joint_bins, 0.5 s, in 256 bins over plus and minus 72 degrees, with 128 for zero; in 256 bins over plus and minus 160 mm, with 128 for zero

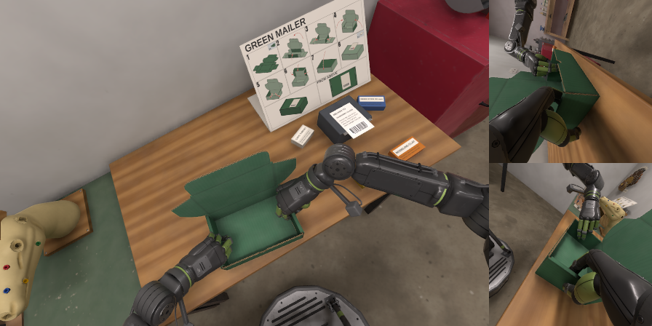R joints 43 46 -54 99 92 -63 -52, 425 -124 43, 1 11 -99, 5 99 11, 3, tips 16 37 123, 23 55 126, 9 55 125, -10 43 56, -22 42 51. L joints 31 50 -54 115 62 -40 -57, 442 107 38, 56 -10 -82, 7 99 -7, 35, tips 14 -22 124, 24 -71 125, 7 -72 125, -10 -40 69, -21 -40 60. Torso joints 424. Base. Camera 263 -31 729, 48 -6 -88, -42 -89 -17

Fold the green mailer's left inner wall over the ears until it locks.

133 121 128 115 133 120 116 0 128 128 128 128 129 128 128 128 128 128 128 128 128 128 128 130 127 130 128 128 126 133 91 128 128 128 128 128 128 128 128 128 128 128 128 128 128 128 128 128 128 128
